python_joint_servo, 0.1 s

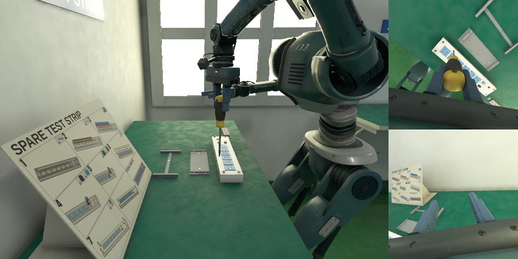R joints -51 55 29 136 -47 3 -77, 397 -294 205, 90 44 -6, 44 -90 -2, 58. L joints 138 28 -128 117 -55 64 98, 372 111 237, 0 -1 -100, 52 -85 1, 32. Torso joints 388. Base. Camera 453 887 402, 0 -96 -30, -100 0 0
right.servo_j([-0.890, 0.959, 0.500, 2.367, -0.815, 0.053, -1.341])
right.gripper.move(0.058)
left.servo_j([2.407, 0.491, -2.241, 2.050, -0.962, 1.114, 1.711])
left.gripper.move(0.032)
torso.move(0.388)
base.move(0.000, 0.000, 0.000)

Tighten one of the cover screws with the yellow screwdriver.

right.servo_j([-0.891, 0.960, 0.500, 2.368, -0.816, 0.051, -1.340])
left.servo_j([2.402, 0.572, -2.231, 2.094, -1.009, 1.158, 2.163])
left.gripper.move(0.000)
